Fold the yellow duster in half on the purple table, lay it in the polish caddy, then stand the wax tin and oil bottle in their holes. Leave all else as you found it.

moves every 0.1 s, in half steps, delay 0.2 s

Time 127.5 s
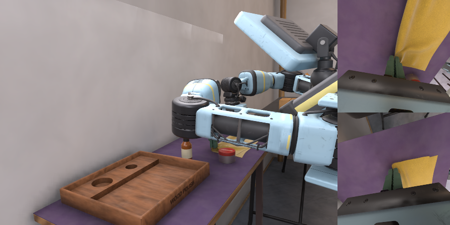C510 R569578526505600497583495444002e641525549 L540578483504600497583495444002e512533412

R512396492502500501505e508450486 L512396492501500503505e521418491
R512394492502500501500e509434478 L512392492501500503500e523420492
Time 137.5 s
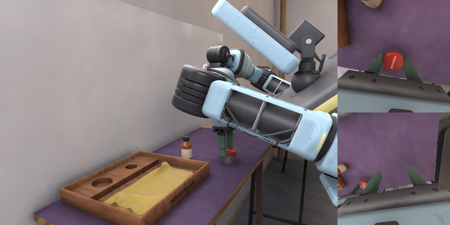C510 R549548508500600500556500583070e609523547 L545576456501600500555500583055e515515385

L500510500500500500490
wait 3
L500482500
L500452500
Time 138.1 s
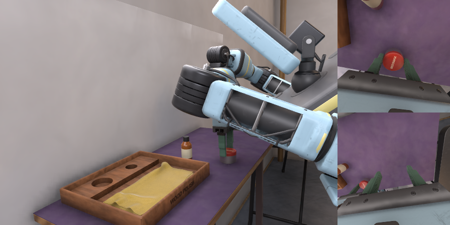C510 R549548508500600500556500583070e609523547 L545576456501600500555500583054e515515385

L502416501e515458491
L499400497e519452490
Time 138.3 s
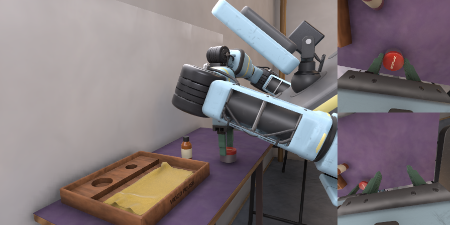C510 R549548508500600500556500583070e609523547 L545574456501600499555500583054e515514385

R500500500 L478402489e511460478
L452420481e500472468
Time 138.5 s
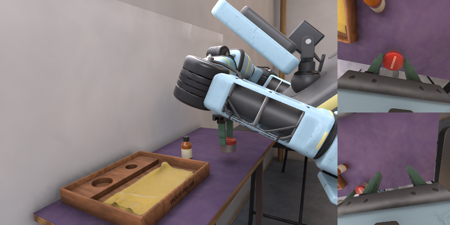C510 R549548508500600500556500583070e609523547 L545564456501600500555500583054e517510384

L426454470
L410484461
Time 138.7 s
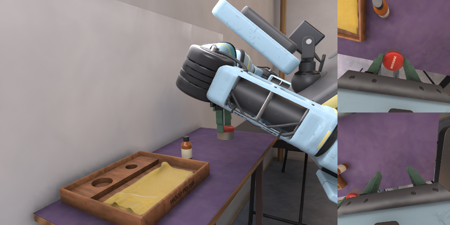C510 R549548508500600500556500583070e609523547 L542554455500600500555500583054e518505382

L402498458500500500500
L400500460
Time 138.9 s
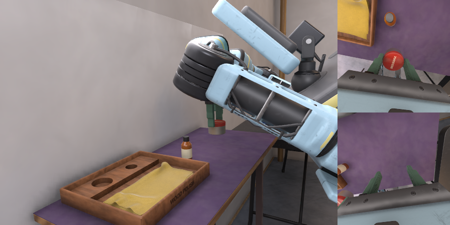C510 R549548508500600500556500583070e609523547 L533550451501600500555500583054e517504377

L398500459e481512456
L400500460e485512457
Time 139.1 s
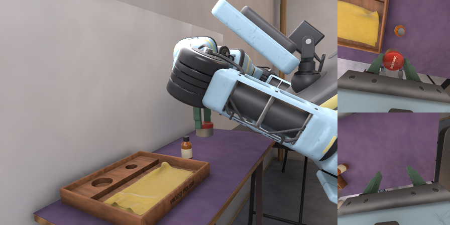C510 R549548508500600500556500583070e609523547 L519550445501600500555500583054e512508369

L401500458e486514466
L400500460e489514470
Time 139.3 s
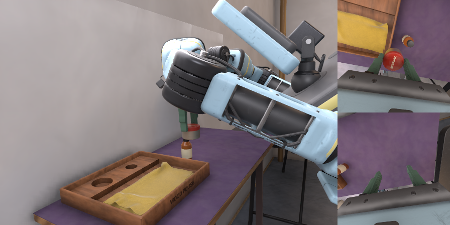C510 R549548508500600500556500583070e609523547 L511550442501600500555500583054e511508366

L402498460e492510477
L402500460502500501500
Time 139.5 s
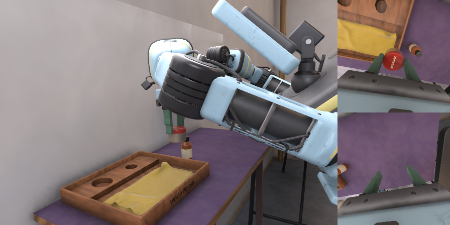C510 R549548508500600500556500583070e609523547 L500550437501600500555500583054e510510362

L402502460
L398500459
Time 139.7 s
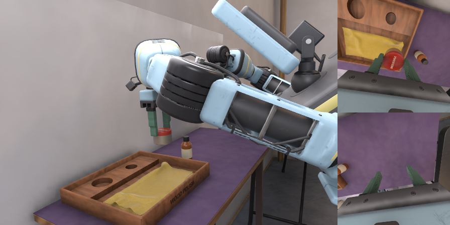C510 R549548508500600500556500583070e609523547 L489550433501600500555500583054e509511360

L400500460
L404500461
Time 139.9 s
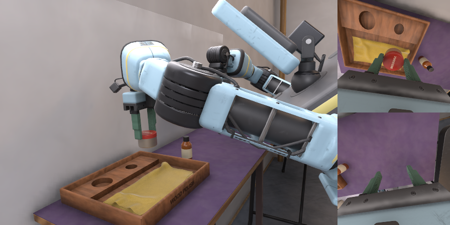C510 R549548508500600500556500583070e609523547 L478550428501600500555499583054e508513358

L409500463
L416504468
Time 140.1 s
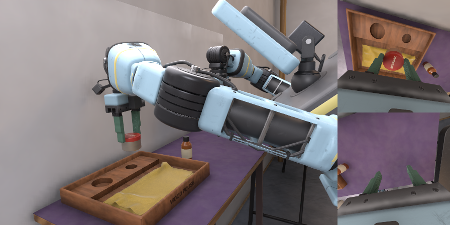C510 R549548508500600500556500583070e609523547 L467550423501600500555499583054e507515359

L434518476
L457536485
